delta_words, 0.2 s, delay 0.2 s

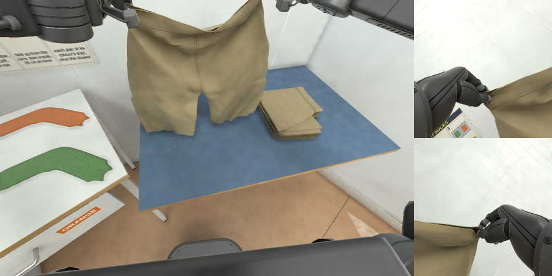R 137 95 528, -27 65 71, -24 -76 60, 0, tips 13 40 103, 18 50 105, 3 41 106, -11 39 102, -23 40 92. L -178 104 449, 0 67 74, 0 74 -67, 0, tips 13 -32 105, 18 -44 106, 4 -42 105, -11 -38 102, -23 -40 92. Base. Head -5 52. Camera 566, 0 80 61, 100 0 0

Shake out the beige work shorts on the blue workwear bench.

R left 7 up 33 away 17 tipaway 3 tipleft 1 open 1t506537471i499476488m501487491l500500500 L left 13 up 38 away 17 tipaway 5t507455468i496528484m501512493r500500500l500500500
